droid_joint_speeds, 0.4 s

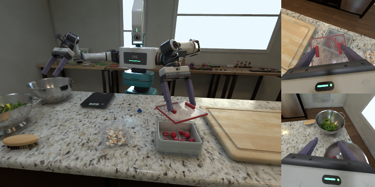R joints 87 48 -59 92 56 -87 -138, 657 -313 212, 70 -8 -71, -11 -99 0, 89. L joints 116 40 -116 69 82 -78 -109, 656 412 142, 38 35 -86, 70 -72 2, 111. Torso joints 342. Base. Camera 1171 401 391, -88 -29 -38, -33 95 2

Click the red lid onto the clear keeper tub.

[0.00, 0.00, 0.00, 0.00, 0.00, 0.00, 0.00, 0.30, -0.24, 0.02, 0.24, -0.48, 0.29, 0.55, -1.39, 0.17, 0.000, 0.000, 0.000, 0.000]
